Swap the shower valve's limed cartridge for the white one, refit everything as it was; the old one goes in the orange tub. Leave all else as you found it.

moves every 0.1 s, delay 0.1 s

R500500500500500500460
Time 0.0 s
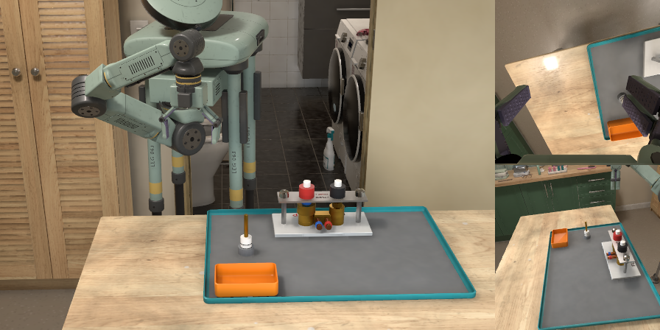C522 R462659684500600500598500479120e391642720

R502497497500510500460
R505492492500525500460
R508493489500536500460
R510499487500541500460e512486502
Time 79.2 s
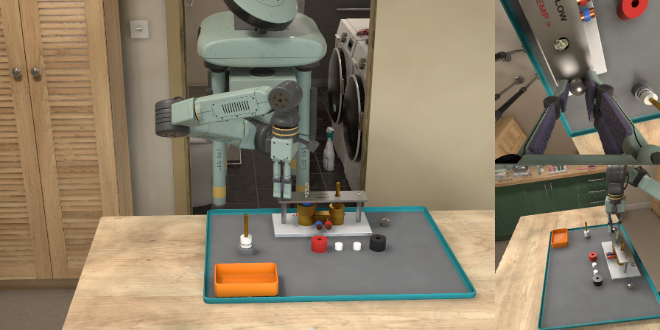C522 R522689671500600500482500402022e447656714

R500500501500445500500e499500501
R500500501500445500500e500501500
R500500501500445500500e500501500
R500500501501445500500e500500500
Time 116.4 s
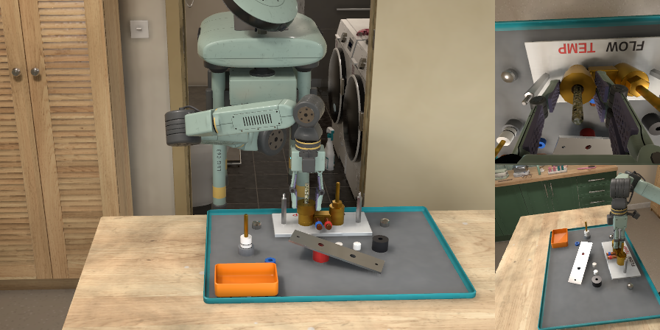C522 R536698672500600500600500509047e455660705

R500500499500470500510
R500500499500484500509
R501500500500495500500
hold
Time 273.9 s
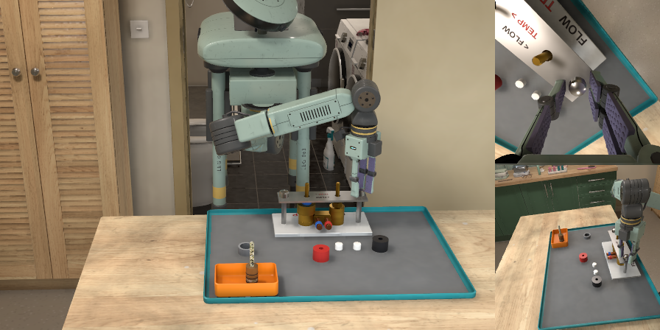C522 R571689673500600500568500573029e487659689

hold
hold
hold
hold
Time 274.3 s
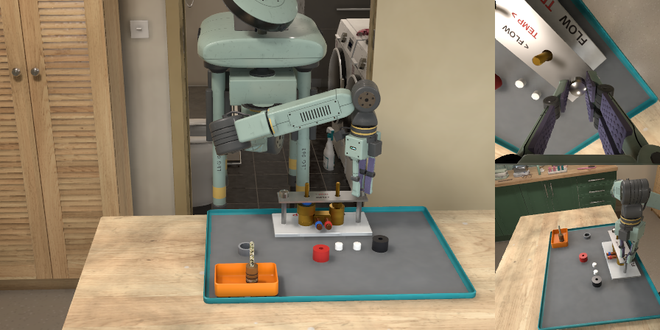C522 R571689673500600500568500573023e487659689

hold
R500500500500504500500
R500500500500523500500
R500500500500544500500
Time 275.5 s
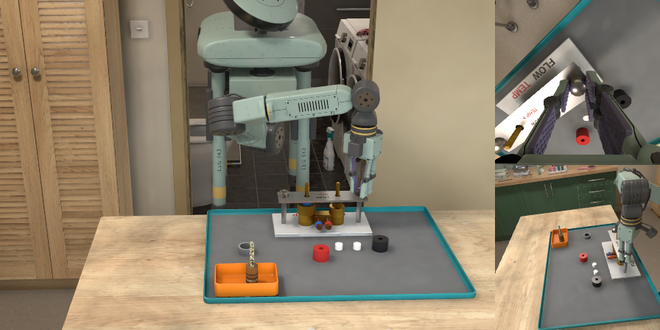C522 R571689673500600500572500430022e485648694

R500500500500553500500e500499500
R500500501500554500500e500500500
R500500501500554500500e500503499
R500500501500555500500e500500500
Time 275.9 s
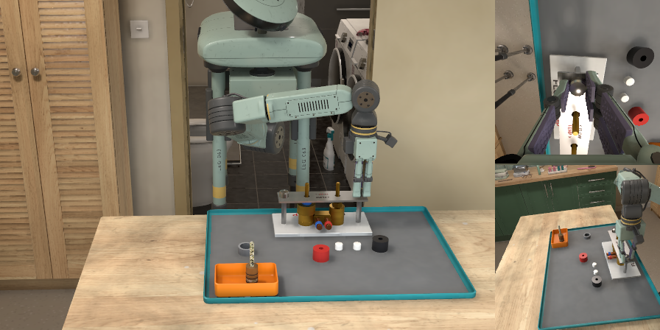C522 R571689673500600500487500401022e485648694

R500500501500553500500e500499500
R500500500500554500500e500498501
R500500500500555500500e500502499
R500500500500554500500e500499501
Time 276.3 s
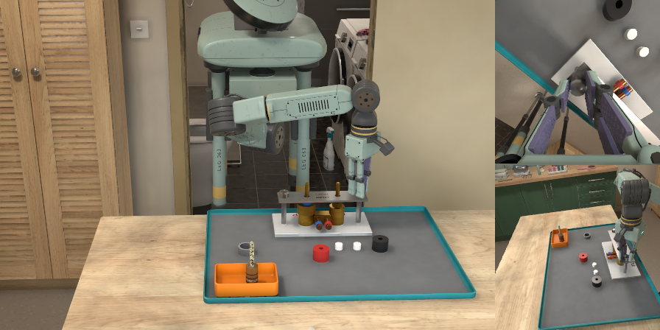C522 R571689673500600500424500435022e485647694

R500500501500554500500e500500500
R500500501500555500500e500500500
R500500501500554500500e500501499
R500500500500554500500e500498501
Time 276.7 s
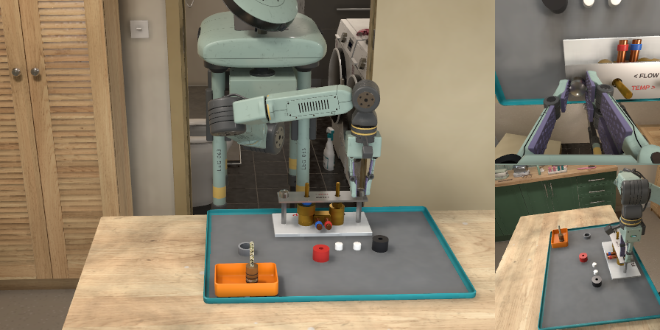C522 R571689673500600500401500512022e485648694

R500500500500555500500e500500500
R500500500500550500500
R500500501500531500500
R500500501500511500500
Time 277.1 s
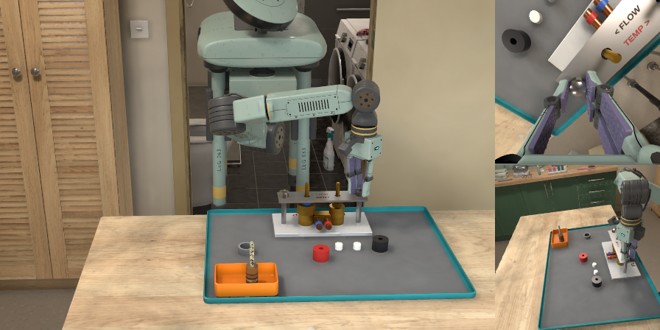C522 R571689673500600500444500583022e485645695

hold
hold
R500500501500499500511
hold
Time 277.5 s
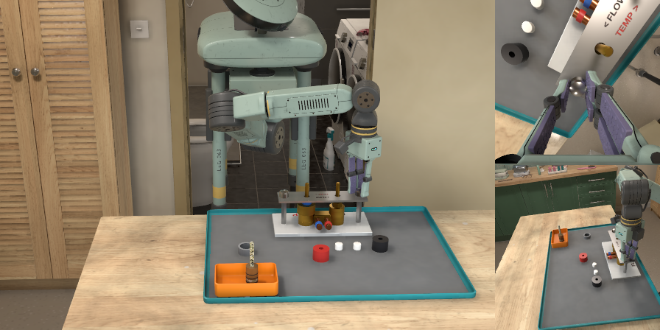C522 R571689673500600500448500585022e485645695

hold
hold
R500500499500496500500
R500499499500477500500
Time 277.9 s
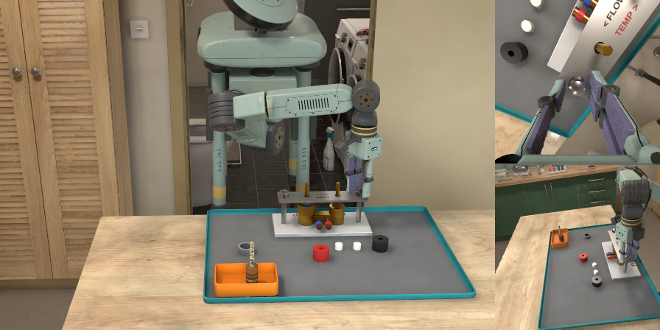C522 R571689673500600500447500585033e485645695

R500500500500457500500e502519489
R500500501500447500500
R500500501500446500500
R500500500500446500500
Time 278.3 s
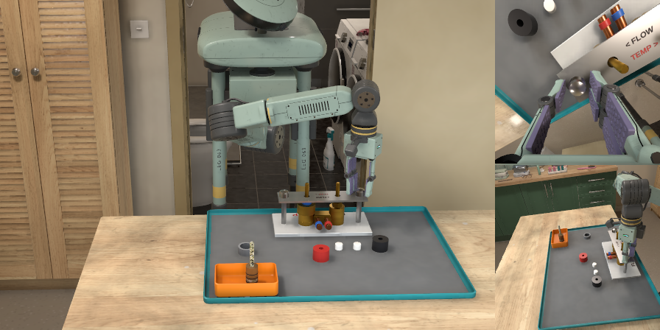C522 R571689673500600500411500545033e486652692

R500501500500446500500e503511495
R500501500500446500500e502505498
R500500500500446500500e501499500
R500499500500445500500e500499500
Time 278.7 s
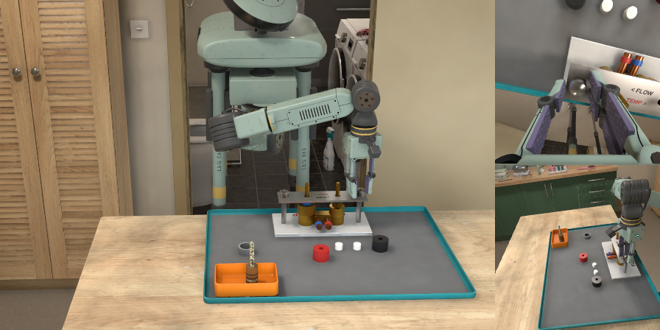C522 R571689673500600500406500465033e487657689

R500500500499447500500e500498501
R500500500500446500500e500500500
R499500500500445500500e501499500
R500500500500446500500e500500500
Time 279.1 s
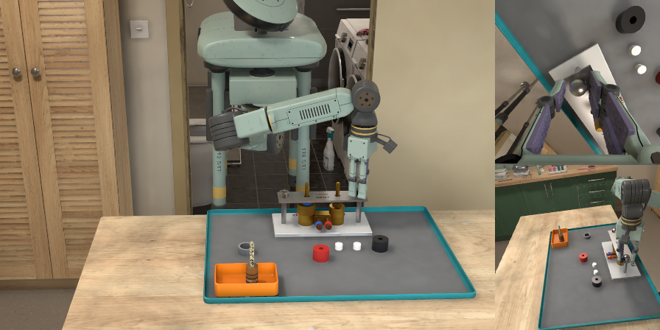C522 R571689673500600500473500404033e486656690

R500500500500446500500e500498501
R500500500500445500500e500500500
R500500500500445500500e501504498
R500500500500445500500e500500500
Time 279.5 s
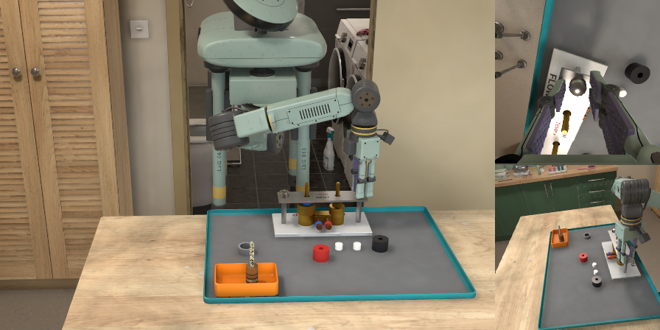C522 R571689673500600500543500410033e486656690

R500500499500446500500e500500500
R500500500500446500500e500500500
R500500500500445500500e500500500
R500500500499447500500e499498501
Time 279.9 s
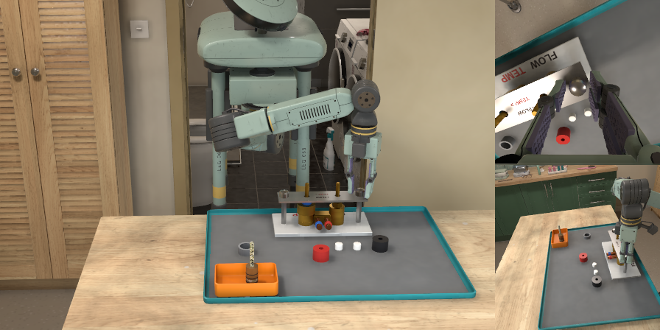C522 R571689673500600500598500481033e487656689

R500500500500445500500e500500500
R500500500500445500500e500498501
R501500499500449500500
R500500500500470500500
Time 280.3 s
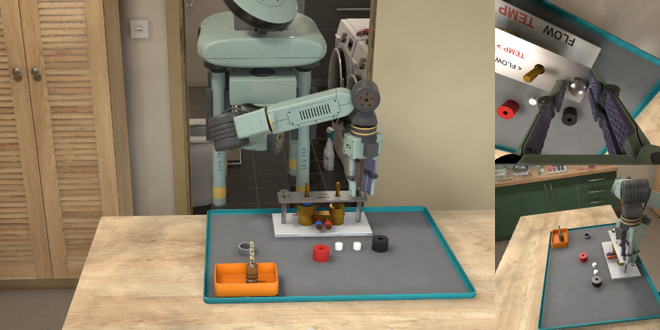C522 R571689673500600500586500552033e486656690

R500501500500489500500
hold
R500500500500500500466
hold
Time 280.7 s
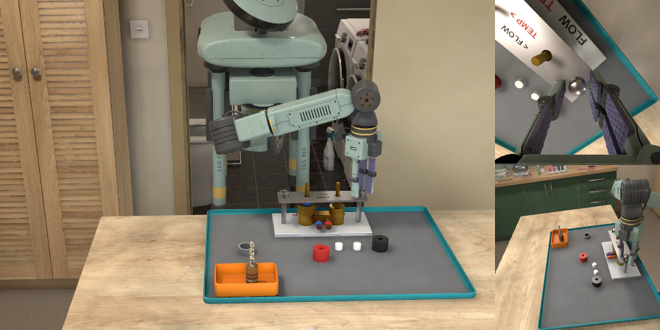C522 R571689673500600500569500573033e487658689

hold
hold
hold
hold
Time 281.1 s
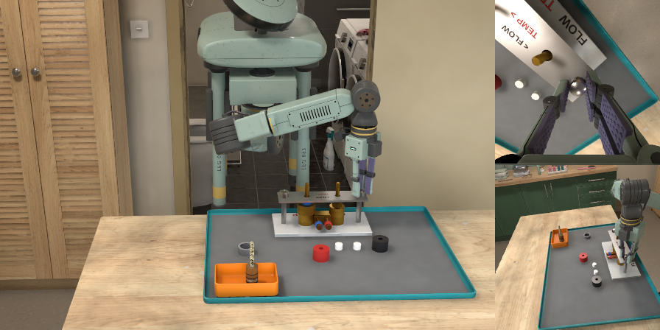C522 R571689673500600500569500573023e487658689

hold
hold
R500499501500504500500
R500499501500523500500
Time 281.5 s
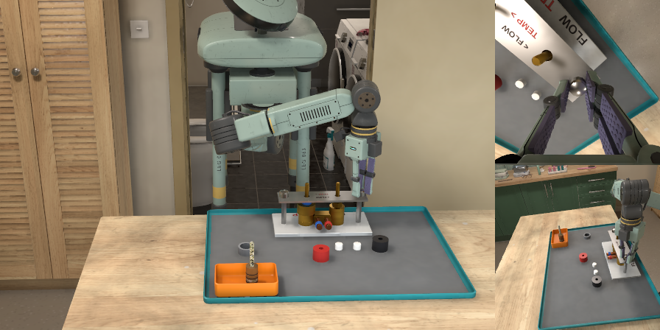C522 R571689673500600500569500573022e487658689

R500499501500543500500
R500499501500553500500e495479510
R500499501500555500500
R500499501500554500500
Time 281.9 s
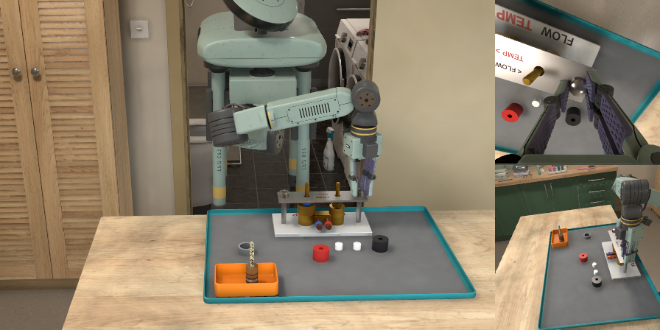C522 R571689673500600500596500527022e486652691

R500499501500553499500e499494504
R500499501500555499500e499498502
R500499501500555499500e500500500
R500499501500555499500e500503498
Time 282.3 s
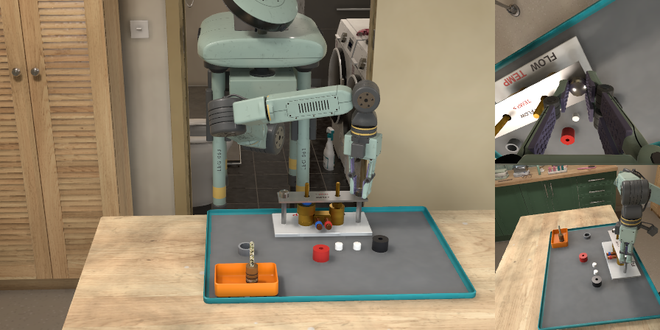C522 R571689673500600500585500447022e485648694

R500499500500554499500e499500500
R500499500500554499500e499499501
R500499500499554500500e500499501
R500499500499554500500e500503498
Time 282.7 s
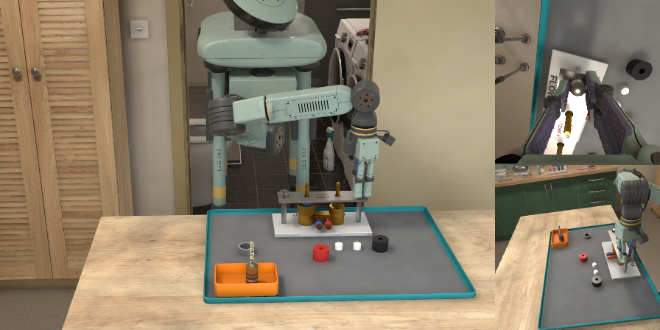C522 R571689673500600500517500402022e485648694

R500499500499554500500
R500499500499554500500e500498501
R500499500499555500500e500501500
R500499500500554500500e501501499
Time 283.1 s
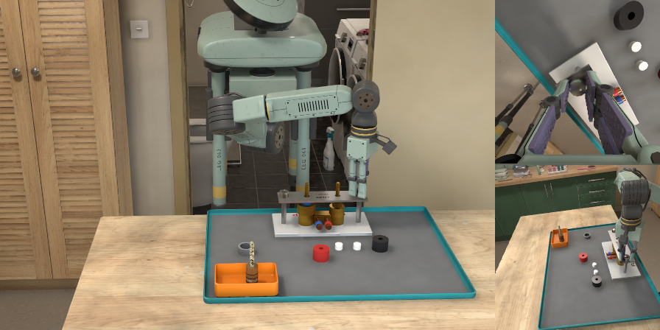C522 R571689673500600500439500420022e485648694

R500499500500554500500e500497501
R500499500500555500500e502499500
R500499500500555500500e501502499
R500499500500555500500e501499500
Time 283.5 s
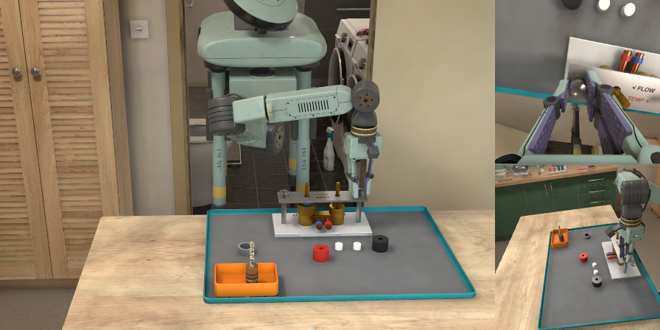C522 R571689673500600500400500490022e485648694

R500499500500555500500e501499500
R500499500500555500500e501498501
R500499500500550500500e501503498
R500499500500531500500
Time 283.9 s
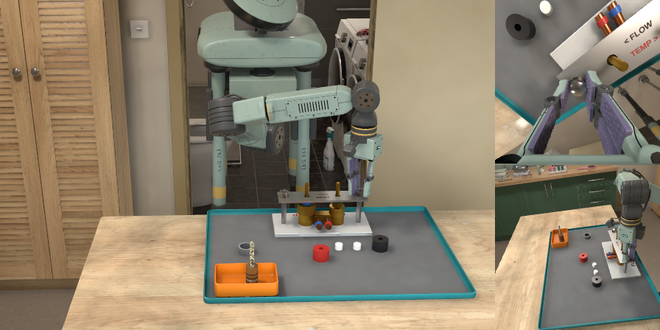C522 R571689673500600500433500574022e485648694

Re501503498
R500499501500501500500
hold
R500499501500500500511
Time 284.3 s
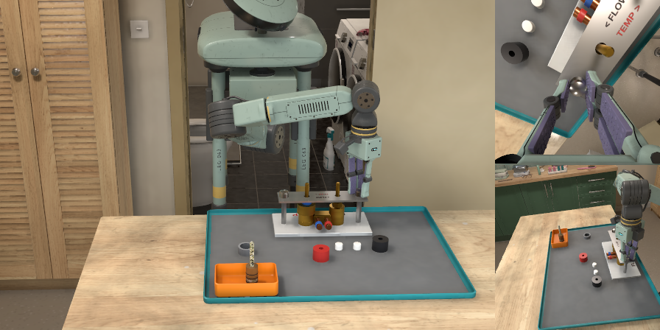C522 R571689673500600500447500585022e485649693

hold
hold
R500500500
R500501499500496500500
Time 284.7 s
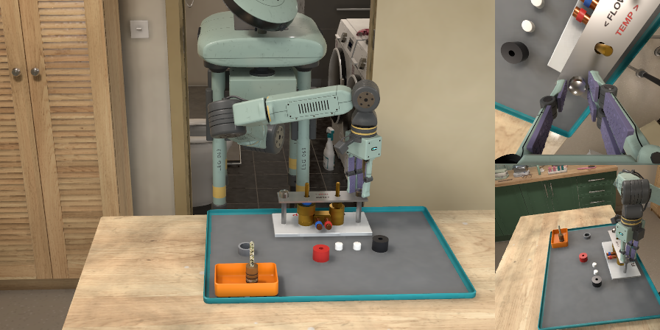C522 R571689673500600500447501585033e485649693

R500500500500477500500
R500500500500457500500
R500501500500448500500
R500500500500445501500
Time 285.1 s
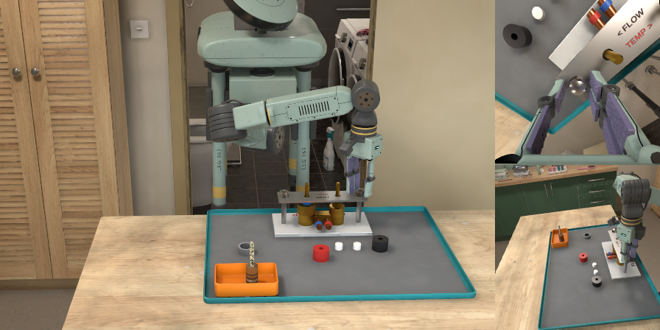C522 R571689673500600500422500563033e486652691

R500500500500446501500e502506497
R500500501500446500500e500503499
R499500500500447500500e499499501
R500500500500446500500
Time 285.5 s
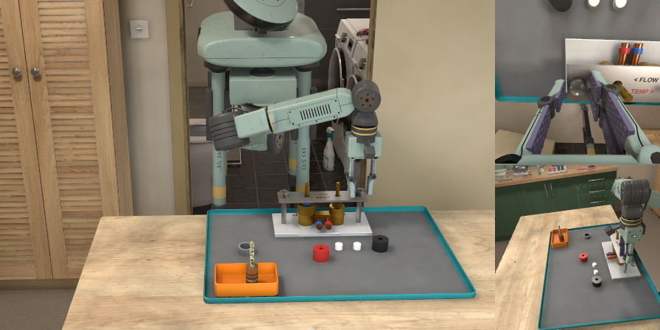C522 R571689673500600500403500474033e487656690

R500500500500446500500e500499500
R500500500500446500500
R499500500500446500500e499496502
R500501500500446500500
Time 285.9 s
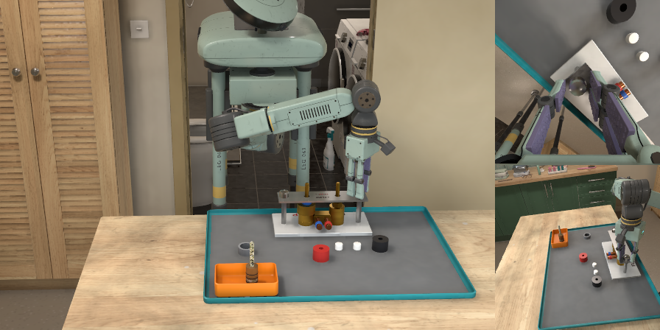C522 R571689673500600500445500417034e487657689

R500500500500446500500e499498501
R500500500500446500500
R500499499500446500500e499496502
R500500499500446500500
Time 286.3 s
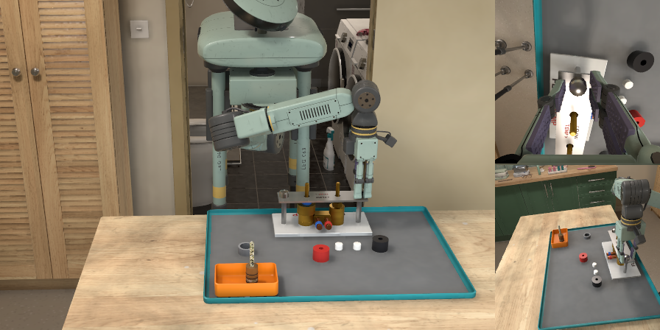C522 R571689673500600500524500403034e487657689

R500500500500446500500e499498501
R500501500500445500500
R500500500500447500500e500500500
R500500500500446500500e500498501
